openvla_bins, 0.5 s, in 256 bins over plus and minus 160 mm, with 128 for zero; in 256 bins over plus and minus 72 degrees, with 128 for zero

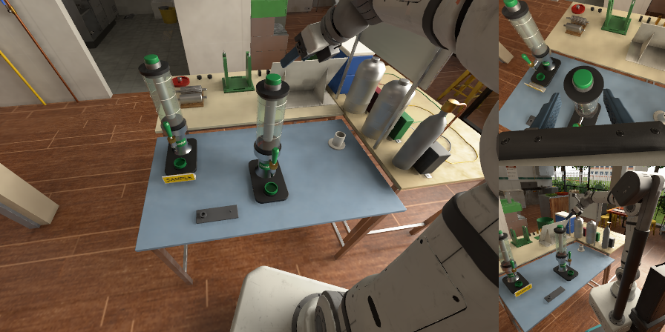R 120 -279 540, -42 1 91, 81 -44 38, 62. Base. Camera 1544, 0 -65 -76

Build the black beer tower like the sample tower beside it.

done
